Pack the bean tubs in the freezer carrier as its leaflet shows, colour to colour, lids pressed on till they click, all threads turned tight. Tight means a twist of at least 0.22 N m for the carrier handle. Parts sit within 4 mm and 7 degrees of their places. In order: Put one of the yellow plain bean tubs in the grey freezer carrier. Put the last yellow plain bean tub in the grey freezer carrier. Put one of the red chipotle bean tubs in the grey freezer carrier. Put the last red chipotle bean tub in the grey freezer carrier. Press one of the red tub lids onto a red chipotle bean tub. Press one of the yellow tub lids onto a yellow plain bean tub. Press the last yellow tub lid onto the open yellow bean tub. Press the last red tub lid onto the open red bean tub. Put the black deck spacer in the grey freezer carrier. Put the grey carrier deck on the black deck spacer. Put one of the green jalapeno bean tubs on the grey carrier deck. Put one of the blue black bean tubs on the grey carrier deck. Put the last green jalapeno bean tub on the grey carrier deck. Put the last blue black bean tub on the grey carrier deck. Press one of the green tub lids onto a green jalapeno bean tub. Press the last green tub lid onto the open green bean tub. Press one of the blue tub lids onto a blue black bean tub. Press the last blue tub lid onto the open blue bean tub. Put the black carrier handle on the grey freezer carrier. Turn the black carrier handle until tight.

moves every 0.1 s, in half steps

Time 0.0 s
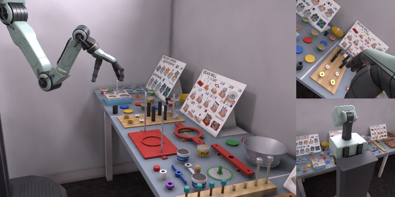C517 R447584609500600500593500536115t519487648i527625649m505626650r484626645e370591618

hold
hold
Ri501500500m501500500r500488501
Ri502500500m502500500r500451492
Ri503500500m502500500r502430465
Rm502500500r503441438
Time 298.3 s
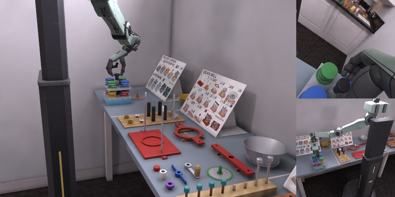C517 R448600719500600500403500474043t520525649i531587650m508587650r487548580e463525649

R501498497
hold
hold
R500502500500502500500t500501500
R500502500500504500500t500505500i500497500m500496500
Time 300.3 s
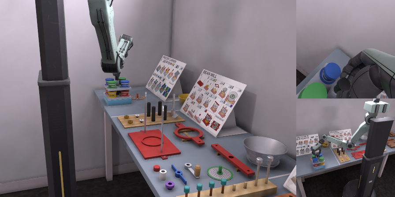C517 R448600718499600500466500594029t519531649i531579650m507580649r487549570e454564610

R500500500501566497500
R500500500500566500500i499492498r500502499
R500500500500566500500
R500500500499566498500
R500500500499566498500
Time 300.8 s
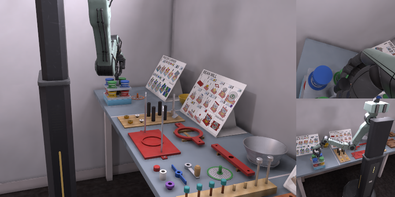C517 R448601718500600500528500596029t519532649i531579650m507579649r487551568e447567605

R500500500499566498500
R500500500500566500500
R502500499500570500500
R502500499499572498500
R500500500499574498500
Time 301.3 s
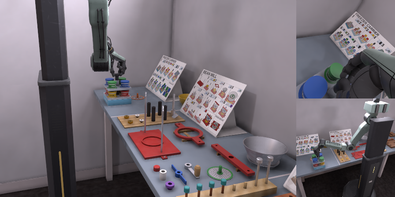C517 R448601718500600500582500558029t520531649i532579650m507579649r487551568e440563612

R500500500498576501500
R502500499498576501500
R502498499499574498500
R502498499499570498500
R502498499498564501500
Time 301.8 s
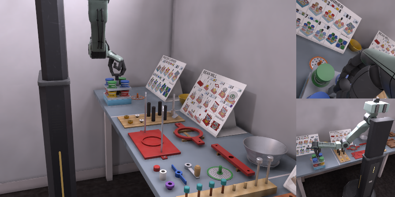C517 R448601718500600501600500492029t520531649i532579650m507579649r487551568e434549630

R502498499498554501500
R502498499500544500500
R502500499500538500500
R502500499499538503500
R502498499499536503500
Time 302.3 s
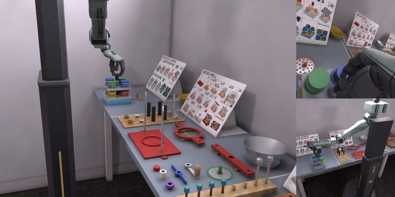C517 R448601719500600500588500452029t520531649i531579650m507579649r487551568e433532644

R502498499500524500500
Rm501494498r500500499
R501498497501502502500
hold
Rt501514497i498494499m500495499
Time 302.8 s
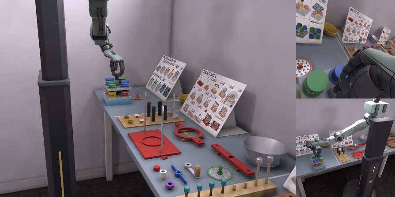C517 R448601718500600500584500445029t519531649i532579650m508579649r487551567e433526648

R502500499500496500500t500506499i499497499m500498499
R502498499500494500500t499500500i500501500m499500500
R501500497501492502500t500499500m500501500
R502500499501490502500i500501500m500501500
R500500500500476500500i500501500m500502500
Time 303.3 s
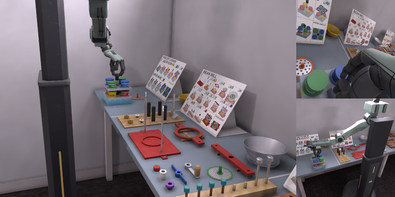C517 R449600718500600500588500452033t519528649i531580650m508580650r487551567e433530646

R498502501500462500500t500499500i500503500m500503500
R497502499500454500500t500496499i500507500m500506500r500499503
R499500498500452500500t500495499r500499506
R500500500500448500500t500498500m500504500r500499507
R500500500502440499500r500499507
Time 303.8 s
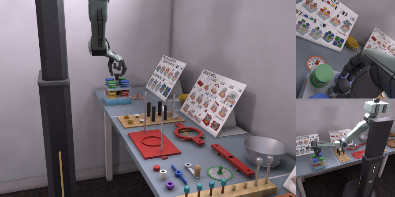C517 R449600719500600499600500496044t519524648i531587650m508587650r487550574e434546633

R500502500502434499500r500499506
R499502498500428500500r500499504
R499500498500424500500r500499503
R500500500503422501500i499500500
R501500502503424501500
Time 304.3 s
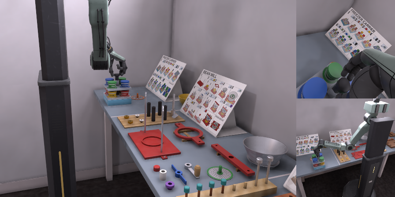C517 R448600718500600499578500562043t519525649i531587650m508587650r487548580e439561615

R500500500503428501500
R500502500501430502500
R502502499501432502500
R501500502501434502500
R501500502501436502500
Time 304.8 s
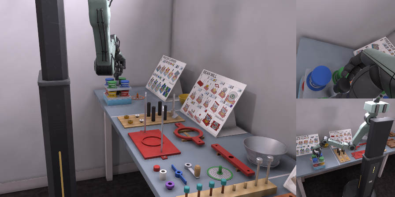C517 R448600718501600499524501597043t519525649i530587650m508587650r487548580e446566606

R501500502501436502500
R500500500501434504500
R500498500501434504500
R501498502501434502500
R501500502499432503500
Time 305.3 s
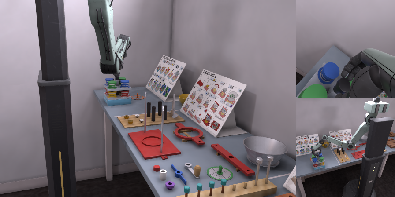C517 R449600718501600500461500592043t519525649i530587650m508587650r487548580e453565609

R500500500499432503500
R500500500499430503500
R500500500499426503500
R501498502499426503500
R500498500498430501500
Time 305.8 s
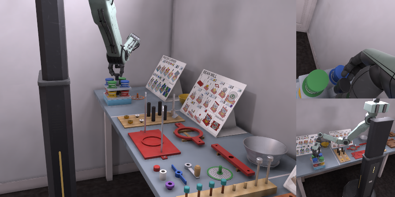C517 R449601718501600501412500547043t519525649i530587650m508587650r487548580e460555623

R500498500498434501500
R500498500498436501500
R500496500498446501500
R500498500498460501500
R500498500498466501500
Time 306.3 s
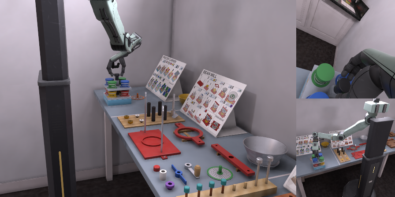C517 R448601718500600500400500498043t519525649i530587650m508587650r487548580e463539639

R500498500500466500500
R498498501500464500500
R497500499500470500500
R500498500500484500500
hold
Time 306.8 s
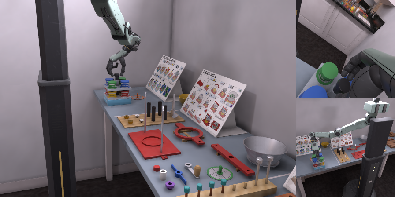C517 R448601719500600500404500473043t519525649i530587650m508587650r487548580e462525648

hold
hold
R499500498500502500500t500503500i500498500m500498500
R500502500500506500500t500507500i500494500m500494500
R500502500500510500500t500510500i500491500m500491500
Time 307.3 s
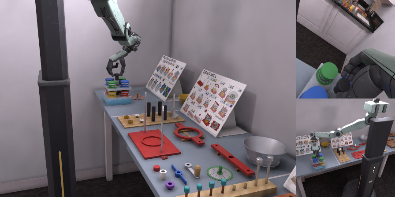C517 R448601719500600500403500477035t520529649i530583650m508583650r487548580e463526648

R502500499500514500500t500511500i500490500m500490500
R499500498500524500500t500499500i500489500m500490500
R497502499500536500500t501505498i500498499m500499499
R502502499500542500500t502512497i499497498m500497498r500500497
R504502499500544500500t503520495i499497498m500497497r500500496
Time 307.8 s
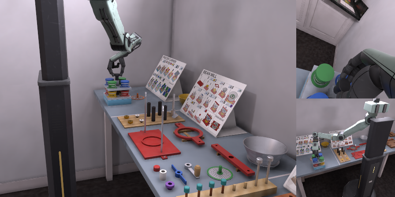C517 R448601719500600500400500506030t518530649i531579650m508580650r487548578e463539639

R502500499500548500500i499495498m499494497
R500500500500558500500i499492498m499492497r500500496
R497500499500568500500
R499500498502572499500r500500497
R498500501502572499500r500501497
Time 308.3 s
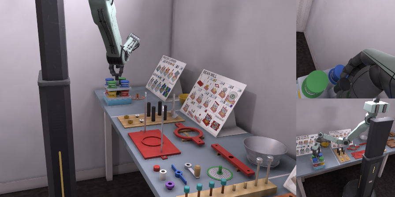C517 R449601718500600500422500562029t519532648i531580650m508580650r487549573e460556622

R498500501500574500500
R498500501500572500500t503517496r500501497
R498500501502570499500
R498498501502568499500r500501497
R498498501499566498500
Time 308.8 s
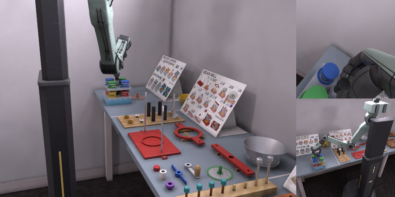C517 R448601718499600500472500596029t519531649i531580650m508580650r487550569e453565608

R498500501499566498500
R498500501501566497500r499501499
R500498500501566497500
R500498500499566498500
R500500500499566498500
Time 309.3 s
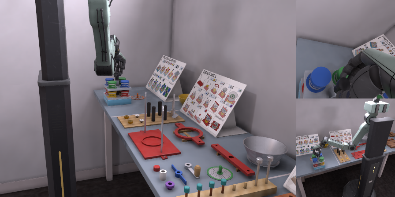C517 R448601718499600500540500592029t520532649i531580650m508580650r486551567e446567605

R500500500499566498500
R500498500497570499500
R500498500497572499500
R500500500499574498500
R500498500499576498500
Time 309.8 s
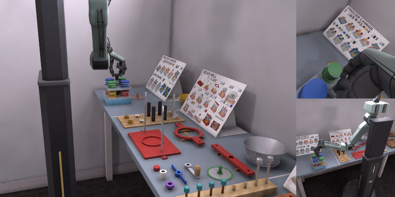C517 R448601718500600501589500546029t520531649i531580650m508580650r486551567e438561615

R502498499497578499500
R502498499498574501500
R502498499500570500500
R502498499500564500500
R502498499498554501500
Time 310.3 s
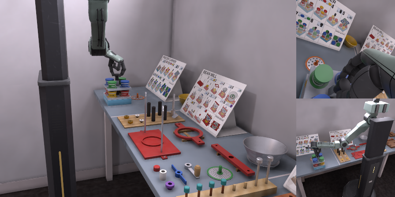C517 R448601718500600501598500481029t520531649i531580650m508579650r486551567e433546633

R502498499498542501500
R502498499498538501500
R502498499498538501500
R502498499501536502500
R502498499501526502500
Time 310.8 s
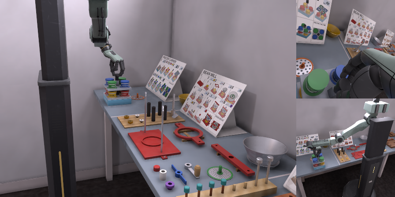C517 R448601719500600501585500448029t520531649i531579650m508579650r486551567e433530646

hold
hold
hold
R501498497500498500500t501511498i499495499m500495499
R501498497500494500500t500503500i500499500m500499500
R502498499498492501500t500500499i500501500m500501500
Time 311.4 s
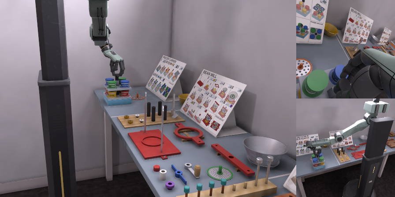C517 R449601718501600500585500447030t520530649i531580650m508579650r486551567e433528647

R502500499501488502500t500500499
R500500500501472502500i500501500m500502500
R497502499500458500500t499500500i500502500
R497500499500454500500t499497500i500504500m500504500
R499500498500454500500t499495500i500506500m500506500r500498505
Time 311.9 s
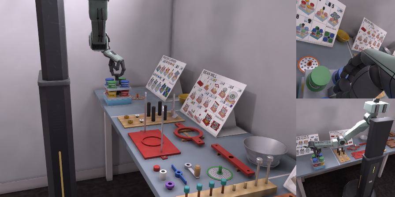C517 R448600718500600500596500473035t519528649i531582650m508582650r486551567e433540638

R500502500500446500500t500496500r500499506
R500502500502436499500t500499500r500500508
R500502500502432499500r501499507
R499500498500428500500
R499500498500424500500r500498504
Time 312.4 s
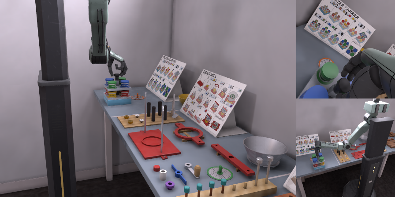C517 R448601719500600499595500532043t519525649i531587650m508587650r487549578e436556621

R502502499502422499500
R502502499503426501500r500500501
R500500500501428502500
R500500500501430502500
R500500500503432501500
